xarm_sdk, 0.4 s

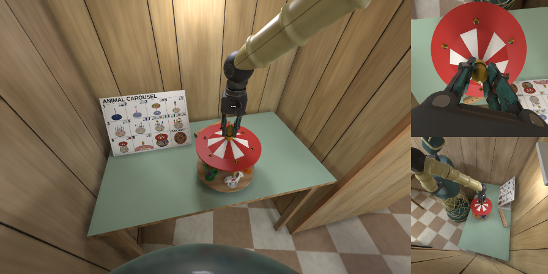R 614 -66 271, 0 1 -100, 11 99 1, 27. Base. Head 3 43. Camera 132 4 674, 73 3 -68, 5 -100 0
arm.set_servo_cartesian([613.5, -66.2, 271.0, 179.4, 0.0, 173.9])
arm.set_gripper_position(205)
base.move(0.0, 0.0, 0.0)
head.move(2.7, 42.9)

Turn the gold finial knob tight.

arm.set_servo_cartesian([616.7, -65.9, 271.8, 179.4, -0.2, 138.4])
arm.set_gripper_position(165)
base.move(-0.1, 0.1, 0.0)
head.move(2.8, 43.0)
